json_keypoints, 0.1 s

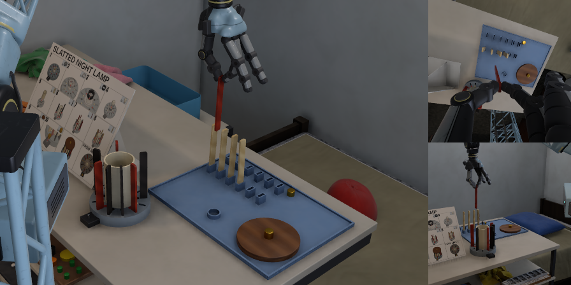R 736 -371 359, -6 -8 -100, -55 -83 10, 0, tips 0 -12 176, 30 103 173, 0 11 178, -30 97 176. Base. Camera -799 -397 1053, 86 2 -51, 5 -100 5
{"arm": {"points": [742.9, -361.9, 478.0, 741.7, -363.0, 357.6, 730.8, -379.7, 359.6], "thumb": [0.0, -12.1, 175.7], "index": [30.3, 103.1, 173.4], "middle": [0.0, 11.1, 178.0], "ring": [-30.3, 97.5, 175.6]}, "base": [0.0, 0.0, 0.000]}

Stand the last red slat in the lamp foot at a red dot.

{"arm": {"points": [729.9, -301.3, 470.0, 728.3, -302.4, 349.6, 719.2, -320.1, 351.6], "thumb": [0.0, 1.6, 169.3], "index": [30.3, 107.3, 170.4], "middle": [0.0, -11.0, 167.3], "ring": [-30.3, 97.8, 175.5]}}
